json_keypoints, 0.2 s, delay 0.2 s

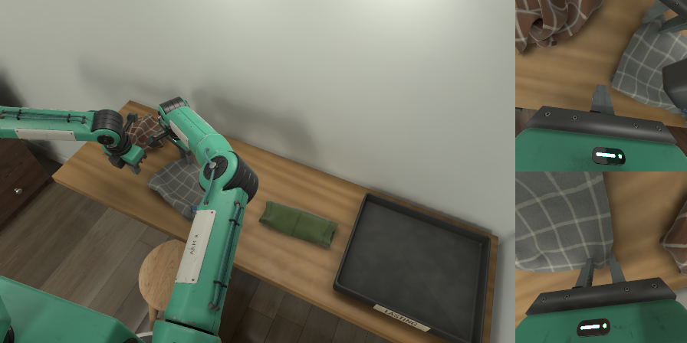R 711 58 14, 1 -1 -100, 41 91 0, 29. L 585 160 63, 11 -2 -99, -14 -99 0, 0. Base. Camera 85 -393 927, 57 18 -80, 31 -95 0
{"right": {"points": [709.8, 58.4, 133.8, 700.6, 35.2, 13.9, 720.9, 80.1, 13.8]}, "left": {"points": [571.9, 162.6, 182.6, 583.7, 150.2, 63.4, 586.5, 170.0, 63.3]}, "base": [0.0, 0.0, 0.000]}

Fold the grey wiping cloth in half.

{"right": {"points": [708.1, 55.6, 131.6, 701.2, 37.8, 11.7, 716.6, 71.6, 11.6]}, "left": {"points": [572.2, 162.5, 182.6, 583.9, 150.0, 63.4, 586.8, 170.2, 63.3]}, "base": [0.0, 0.1, 0.000]}
